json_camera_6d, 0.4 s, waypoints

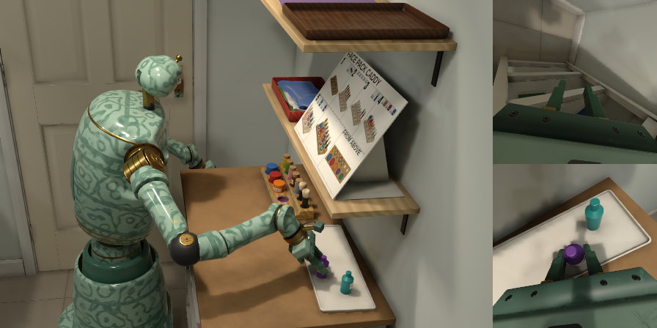R 230 304 1688, 63 72 29, -15 48 -86, 33. L -133 104 2449, 52 70 49, 84 -53 -14, 35. Base. Camera 1896, 4 -88 -48
{"right": {"position": [0.230, 0.304, 1.688], "rotation": [0.760, -0.503, -0.412, -0.151, 0.480, -0.864], "gripper": 0.033}, "left": {"position": [-0.133, 0.104, 2.449], "rotation": [-0.163, -0.483, 0.860, 0.836, -0.530, -0.140], "gripper": 0.035}, "base": [0.000, 0.000, 0.000]}

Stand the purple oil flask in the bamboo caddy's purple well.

{"right": {"position": [0.206, 0.224, 1.802], "rotation": [0.768, -0.567, -0.298, 0.032, 0.499, -0.866], "gripper": 0.000}, "left": {"position": [-0.133, 0.104, 2.449], "rotation": [-0.163, -0.483, 0.860, 0.836, -0.530, -0.140], "gripper": 0.035}, "base": [0.000, 0.000, 0.000]}
